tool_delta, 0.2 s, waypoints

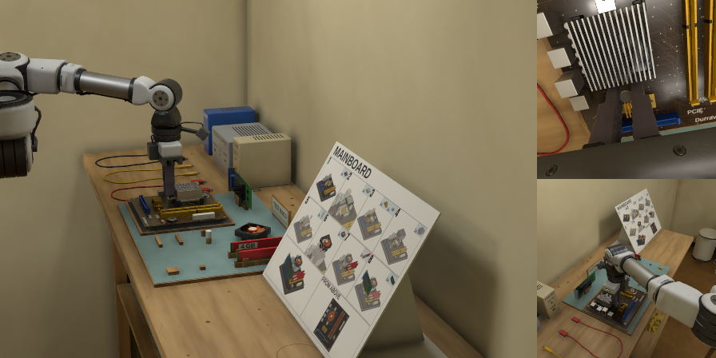R -231 666 1980, 0 100 0, 30 0 -95, 11. Camera 728, 0 31 95, 100 0 0

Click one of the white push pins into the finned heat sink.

R500500513500499500489
